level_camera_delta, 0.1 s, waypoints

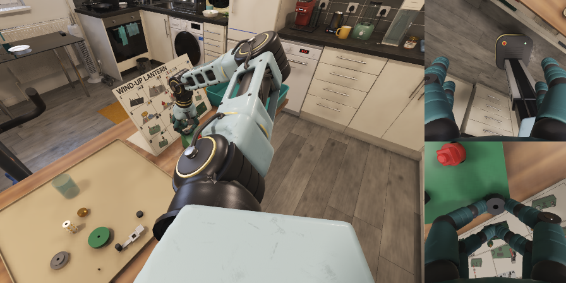R -108 525 623, -6 99 13, -93 -1 -37, 17, tips 17 -16 131, 19 17 131, -19 5 126, -19 -5 126. L -303 278 -274, 0 100 0, 12 0 99, 112, tips 19 66 131, 19 -66 131, -19 -66 131, -19 66 131. Base. Head -83 44. Camera 623, 0 69 72, 100 0 0

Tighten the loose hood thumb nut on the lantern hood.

R500501501500500500508t500495500i500505500m500509501r500491501 L500500501 B500500500 E501500
